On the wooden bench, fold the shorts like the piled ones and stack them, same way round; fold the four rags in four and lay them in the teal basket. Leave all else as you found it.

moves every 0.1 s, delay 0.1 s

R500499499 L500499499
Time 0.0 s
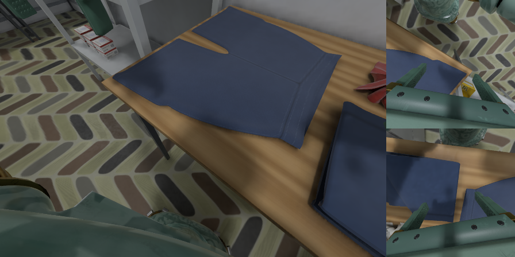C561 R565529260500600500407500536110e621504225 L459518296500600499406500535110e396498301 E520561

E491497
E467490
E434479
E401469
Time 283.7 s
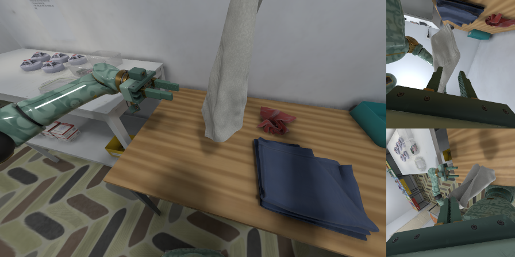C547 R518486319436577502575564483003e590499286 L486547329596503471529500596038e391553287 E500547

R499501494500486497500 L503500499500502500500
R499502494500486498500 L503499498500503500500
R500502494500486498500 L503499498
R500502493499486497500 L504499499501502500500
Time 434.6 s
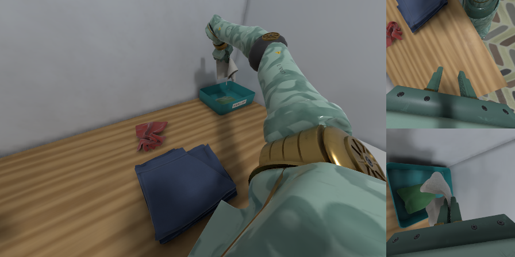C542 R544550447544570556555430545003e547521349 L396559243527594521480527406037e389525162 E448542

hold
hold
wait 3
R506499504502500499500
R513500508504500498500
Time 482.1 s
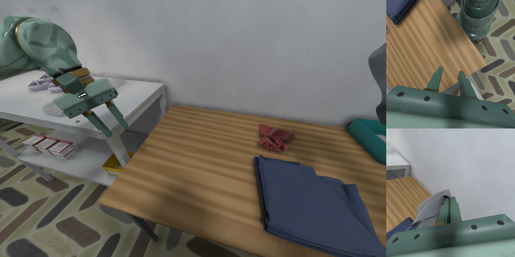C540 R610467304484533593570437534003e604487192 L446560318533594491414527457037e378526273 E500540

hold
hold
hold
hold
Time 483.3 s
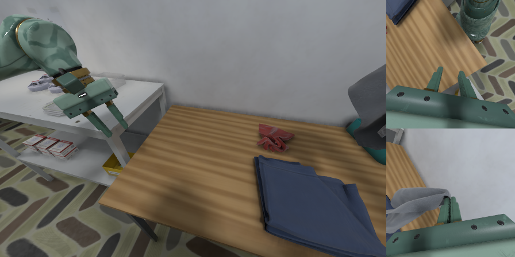C540 R621489313496538592525411538003e612492195 L446560318533594491414526457037e378526273 E500540

R503520506500495483500
hold
R500500499
hold
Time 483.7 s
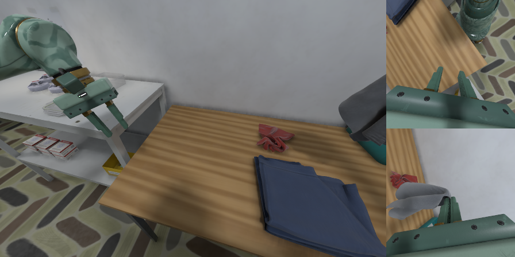C540 R622494315498539592510408539003e614494195 L446560318533594491414527457037e378526273 E500540

hold
hold
hold
hold
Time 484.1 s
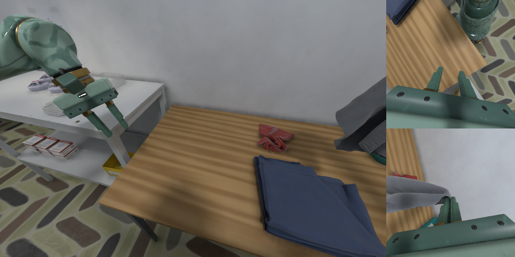C540 R622494315498539592510408539003e614494195 L446560318533594491414527457037e378526273 E500540

hold
hold
R500499499500500499500
hold
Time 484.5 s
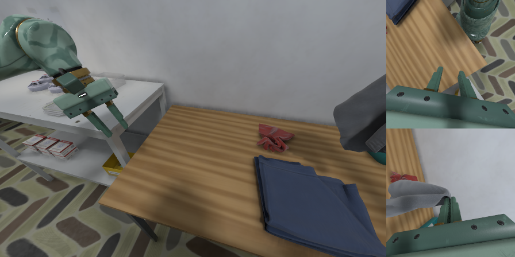C540 R622494315498539592510408539003e613494195 L446560318533594491414527457037e378526273 E500540

hold
R500500500
hold
hold
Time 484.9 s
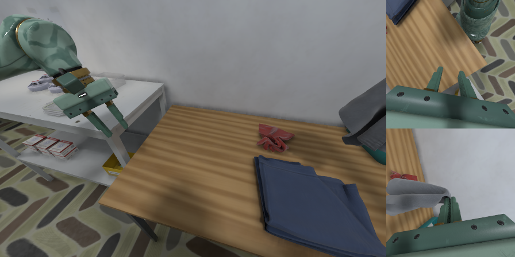C540 R622494315498539592509408539003e613493195 L446560318533594491414527457037e378526273 E500540

hold
hold
hold
hold
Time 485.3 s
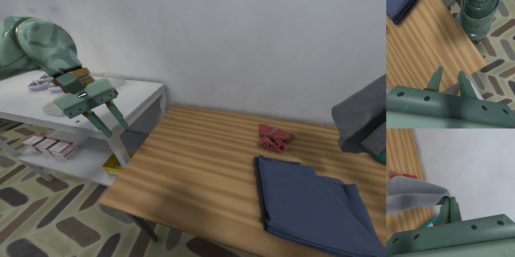C540 R622494315498539592509408539003e613493195 L446560318533594491414527457037e378526273 E500540

hold
hold
hold
hold
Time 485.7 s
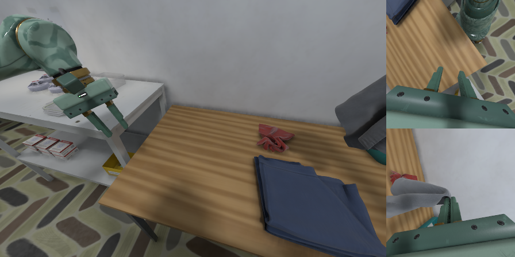C540 R622494315498539592509408539003e613493195 L446560318533594491414527457037e378526273 E500540

hold
hold
hold
Re504504501
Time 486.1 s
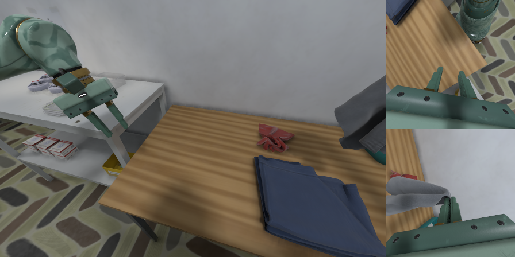C540 R622494315498539592509408539003e613493195 L446560318533594491414527457037e378526273 E500540

Re514515504
R499500500e523525507
R499500500e526530511
R499499500500499500500e526532516
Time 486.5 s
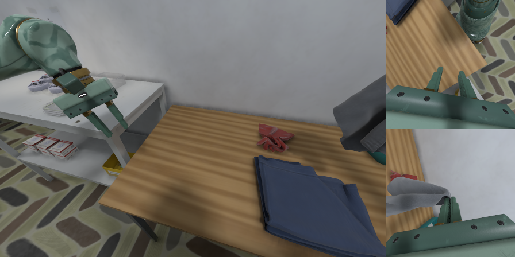C540 R622495315499539592510408539003e619500197 L446560318533594491414527457037e378526273 E500540

R499499500e524533520
Re522533523
Re519532526
R499499500e516531530
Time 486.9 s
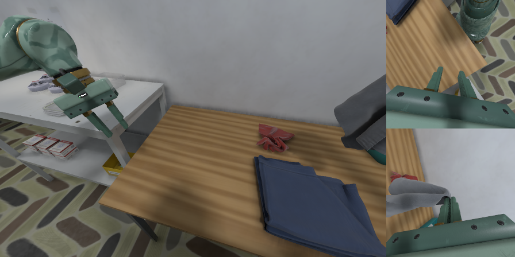C540 R622495315498539592510408539003e629514205 L446560318533594491414527457037e378526273 E500540

R499499501500500499500e514531533
Re510527534
R499499500e507525533
Re503515524
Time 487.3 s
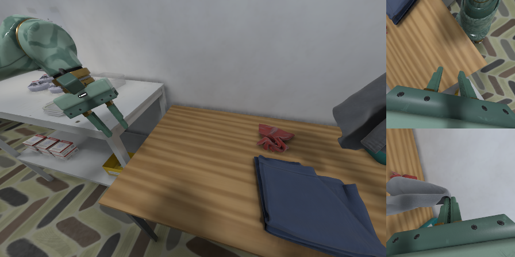C540 R622494315498539592510408539003e636527218 L446560318533594491414527457037e378526273 E500540

R500499499
hold
hold
hold
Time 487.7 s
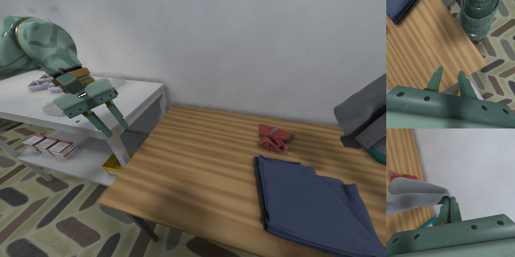C540 R622494315498539592510408539003e637532224 L446560318533594491414527457037e378526273 E500540

hold
hold
hold
hold
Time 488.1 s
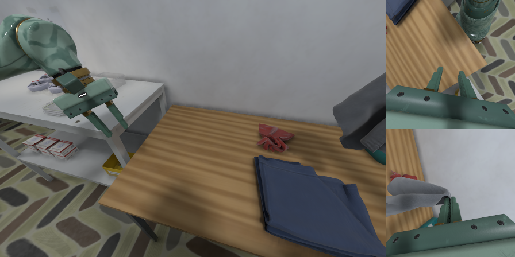C540 R622494315498539592510408539003e636532224 L446560318533594491414527457037e378526273 E500540

hold
hold
hold
hold
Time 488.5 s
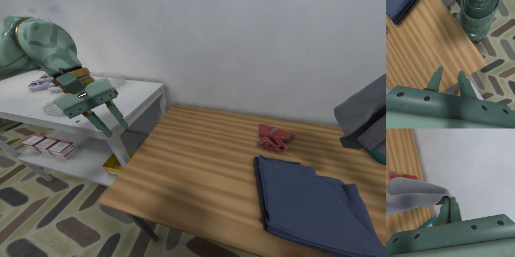C540 R622494315498539592510408539003e636532224 L446560318533594491414527457037e378526273 E500540

hold
hold
hold
hold
hold
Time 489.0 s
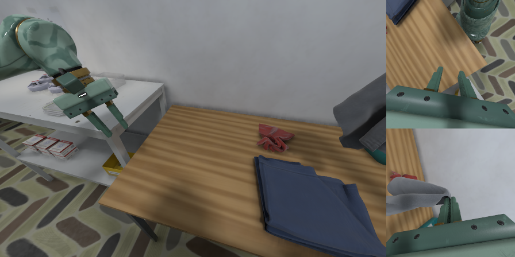C540 R622494315498539592510408539003e636532224 L446560318533594491414527457037e378526273 E500540

hold
hold
hold
hold
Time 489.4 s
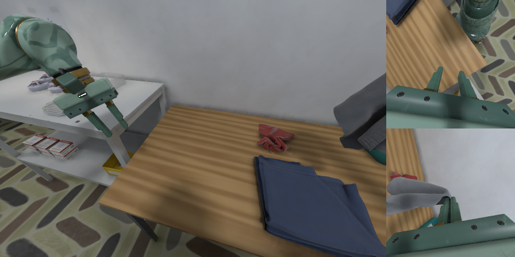C540 R622494315498539592510408539003e636532224 L446560318533594491414527457037e378526273 E500540

hold
hold
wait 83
R496502503500499501500
R492505507500497503500
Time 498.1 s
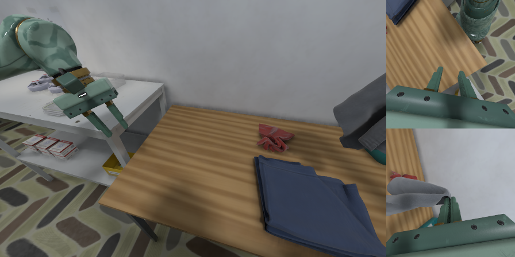C540 R622494315498539592510408539003e636532224 L446560318533594491414527457037e378526273 E500540

R488508511500494505500
R485510513501492506500
R484511514501492506500e502516518
R483511514500492506500e500510510
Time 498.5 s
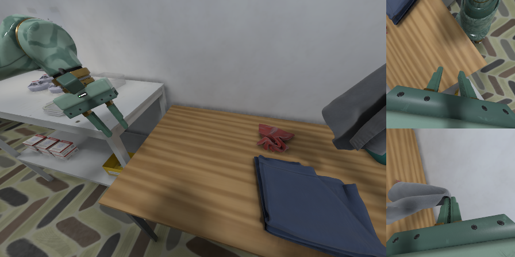C540 R617498320486538592513409539003e637536229 L446560318533594491414527457037e378526273 E500540

R482510512500493506500
R482508513501494506500e500510513
R482506514501496504500e499508515
R481504515500497503500e497506521
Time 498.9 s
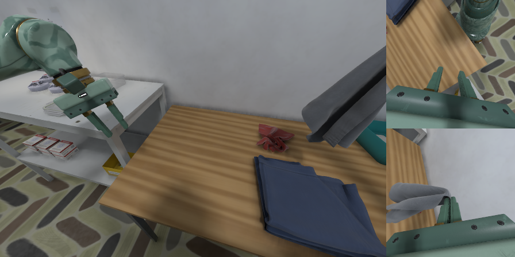C540 R608503327474536590517410541003e636540235 L446560318533594491414526457037e378526273 E500540

R480501514500497502500e496506523
R479500512501497502500e495507523
R478500512501498501500
R478499511501498500500
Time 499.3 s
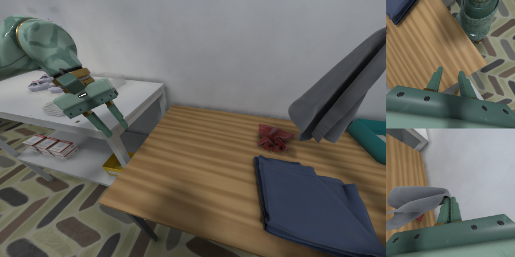C540 R599504334470535589518411541003e634543246 L446560318533594491414526457037e378526273 E500540

R477497509501498500500
R476496508501497500500
R476495507502497500500
R475495506502498499500
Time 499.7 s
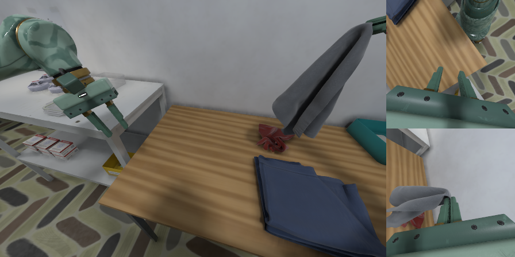C540 R590503337467534588517410541003e632544253 L446560318533594491414526457037e378526273 E500540

R476495506502498499500
R478494506
R483494505499504499500
R486495504497510499500
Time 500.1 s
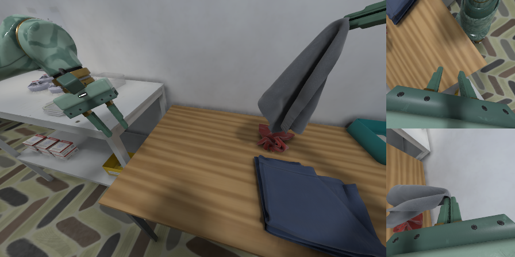C540 R580501340466533588515409540003e628543261 L446560318533594491414526457037e378526273 E500540

R488494504496514500500
R490493504495516500500
R492493505495516500500
R493494505496516500500
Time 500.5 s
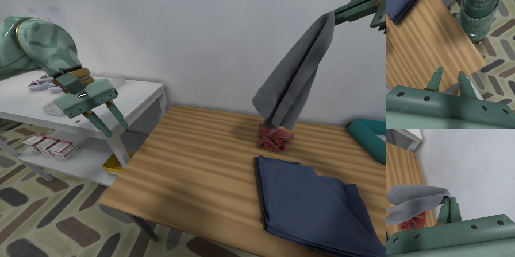C540 R575498343485539591523412542003e623534269 L446560318533594491414526457037e378526273 E500540

R493494504496517500500
R493494504495517500500
R493495504495516500500e483467506
R493495504495516500500e484465502
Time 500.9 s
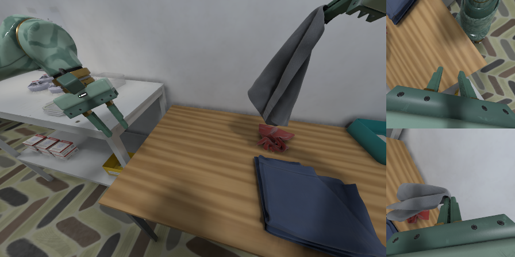C540 R572496345508546588534415541003e616523274 L446560318533594491414526457037e378526273 E500540

R494496503495516500500e483464499
R494496502495516501500e480463498
R493497502496516501500e477466499
R492498502496516500500e474470501
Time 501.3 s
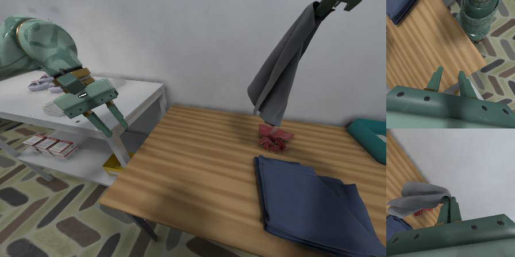C540 R569495347528553580544419538003e609507275 L446560318533594491414526457037e378526273 E500540

R491498501495516500500e471472502
R491498500495516500500e469472500
R491498498495516500500e468474499
R491498497495516500500e465475499
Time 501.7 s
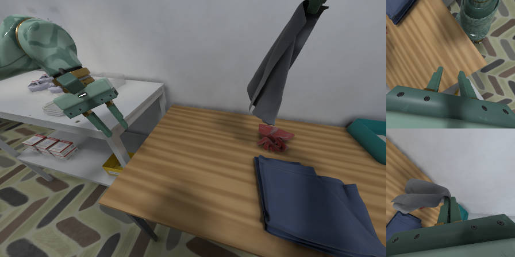C540 R565494347547558566553421532003e596494275 L446560318533594491414526457037e378526273 E500540

R490498497495516500500e463478498
R490498497496516500500e461481498
R490498496496516500500e460484498
R490497495495516500500e458487499
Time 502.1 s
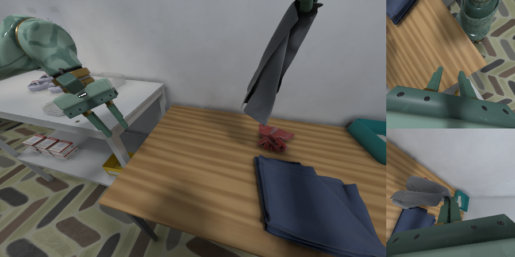C540 R560494346561563548560423524003e580484274 L446560318533594491414526457037e378526273 E500540

R490498494495516500500e456491500
R490498494496515500500e457495500
R492499495497512500500
R494498496498509500500
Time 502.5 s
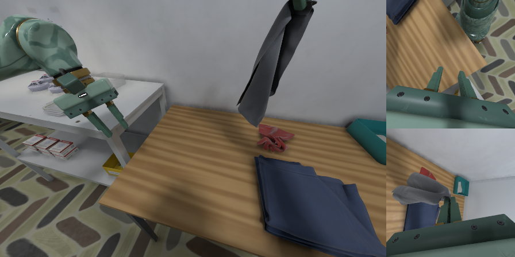C540 R556494344570566528565425515003e561481274 L446560318533594491414526457037e378526273 E500540

R497499497499505500500
R499499498
hold
hold
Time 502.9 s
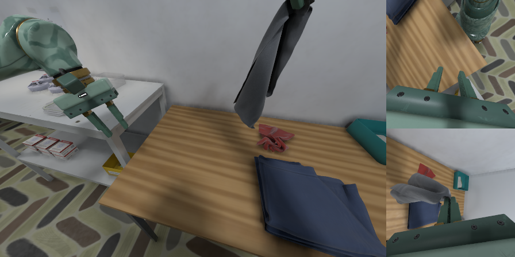C540 R554493343571566523565425512003e554481275 L446560318533594491414527457037e378526273 E500540

hold
hold
hold
hold
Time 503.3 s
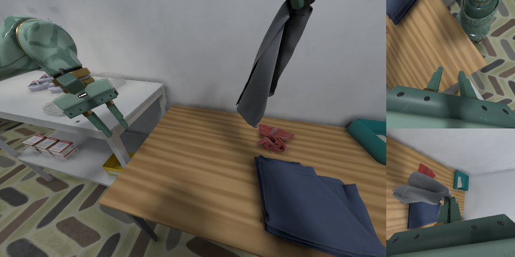C540 R554493343571566523565425512003e554481275 L446560318533594491414527457037e378526273 E500540

hold
hold
hold
hold
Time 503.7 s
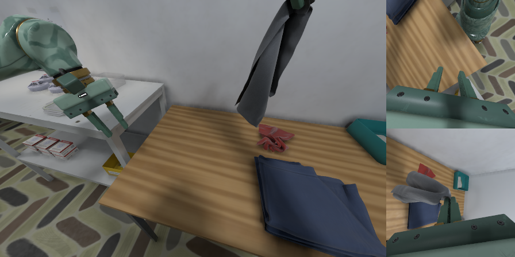C540 R554493343571566523565425512003e554481275 L446560318533594491414527457037e378526273 E500540

hold
hold
hold
hold
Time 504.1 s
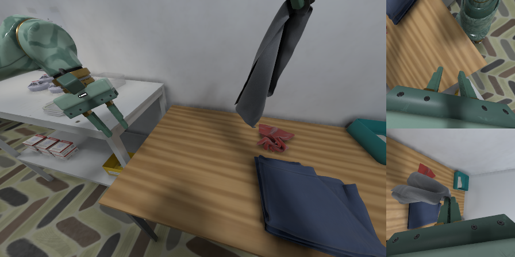C540 R554493343571566523565425512003e554481275 L446560318533594491414527457037e378526273 E500540

hold
hold
hold
hold
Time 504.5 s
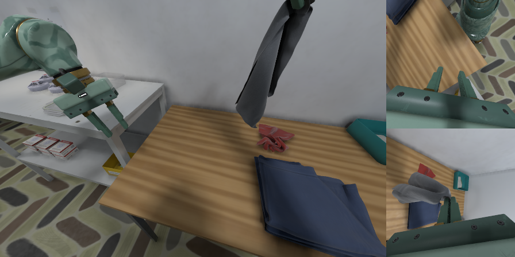C540 R554493343571566523565425512003e554481275 L446560318533594491414527457037e378526273 E500540

hold
hold
hold
hold
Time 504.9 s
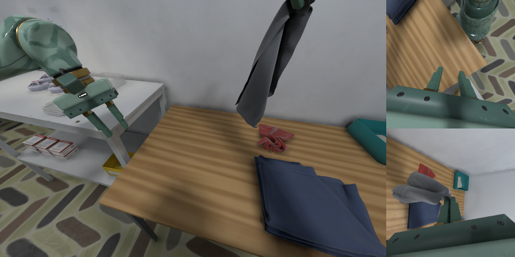C540 R554493343571566523565425512003e554481275 L446560318533594491414527457037e378526273 E500540

hold
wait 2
L503498501499498498500
L507496503497495495500
L511493505495492492500
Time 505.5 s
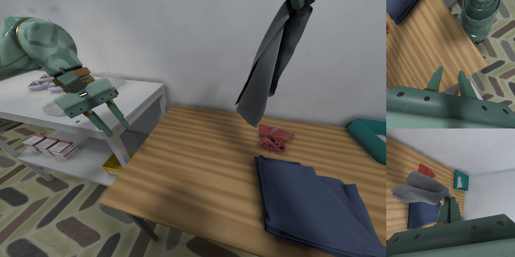C540 R554493343571566523565425512003e554481275 L446559319535593491415528455037e378526273 E500540

L514492507495490490500
L516492507495489489500
L517492507494489488497
L518492508494489488500
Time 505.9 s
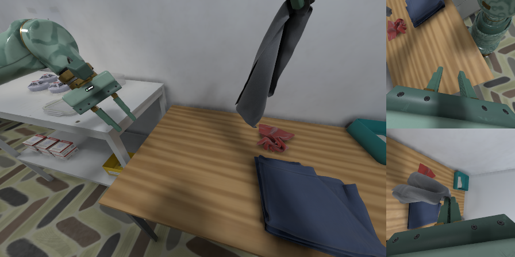C540 R554493343571566523565425512003e554481275 L454556322552585490430536438034e379530275 E500540

L519492508494488489500
L520492508494488489500
L520493508494489488500
L521495508494489488500
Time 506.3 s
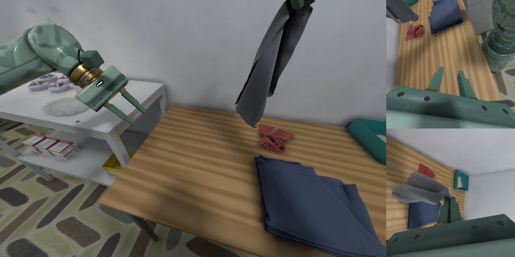C540 R554493343571566523565425512003e554481275 L462553326567574493448540424034e380534277 E500540

L522495507494489489500
L522495507494489489500
L522496508495489489500
L523497508495488488500
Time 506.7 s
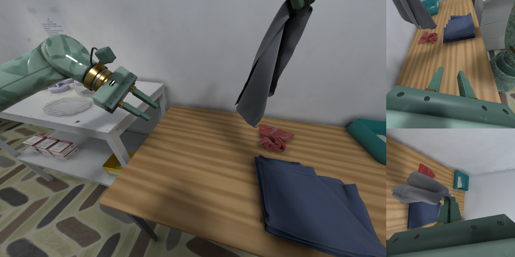C540 R554493343571566523565425512003e554481275 L470551329578563498466539414034e381538279 E500540

L523497508494488488500
L525498508494489488500
L525499508495489489500e504509504
L526500508494489489500
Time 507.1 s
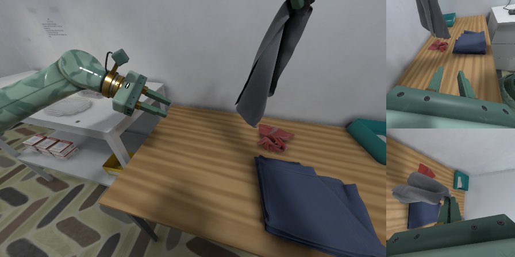C540 R554493343571566523565425512003e554481275 L481551333587549507488535407034e383543281 E500540

L527499508494489489497
L528499508494489489500
L529499508495489488500
L530500508495488488500
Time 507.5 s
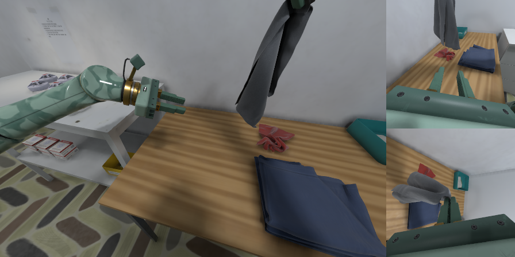C540 R554493343571566523565425512003e554481274 L493550337592535518509526404031e387547284 E500540

L531500508494488489500
L532499508494489489500
L533499508494489489497
L532500507495490490500
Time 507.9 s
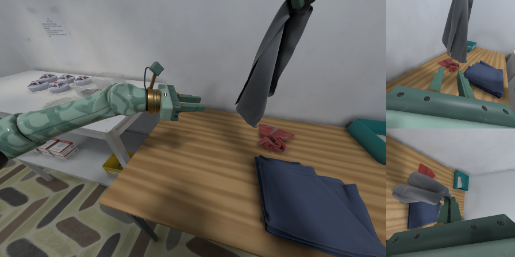C540 R554493343571566523565425512003e554481274 L507551341592522532529514405030e393549288 E500540

L531500505496491490500
L527500506496491491500
L520499507496492493500
L511499505498495496500
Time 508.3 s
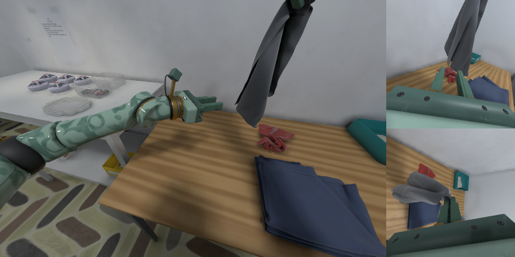C540 R554493343571566523565425512003e554481274 L520551344590512542543502410028e403556293 E500540

L504500502
L500500500500499500500
hold
hold
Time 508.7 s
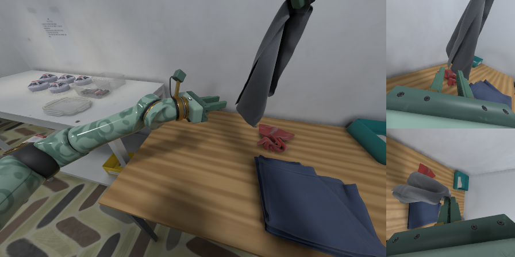C540 R554493343571566523565425512003e554481274 L521551345589511545546500411028e408562294 E500540

L503500501502500501500
L505501503503500501500
L508503505505501502500
L510504506506501503500
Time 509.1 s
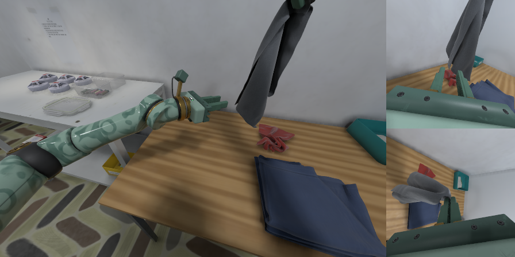C540 R554493343571566523565425512003e554481274 L524552346589510545545505411028e410562295 E500540

L511503506507501504500
L510503506507501504500
L510504507507500503500
L510504507506500503497
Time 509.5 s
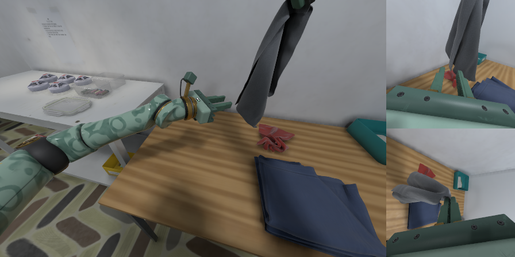C540 R554493343571566523565425512003e554481274 L528553349589510545543515411028e413560296 E500540

L509503505505501503497
L506501504504501502500
L503500502502500501500
hold
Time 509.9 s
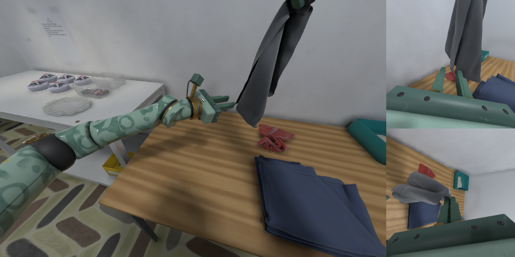C540 R554493343571566523565425512003e554481274 L531554352589510545542523412025e417559298 E500540

hold
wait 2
L501500500
L504500502
L506500503
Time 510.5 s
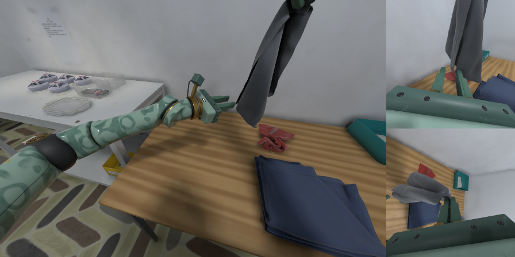C540 R554493343571566523565425512003e554481274 L531555352589511545542522412025e417559298 E500540

L508500504
L508500505
L508500506
L509500505
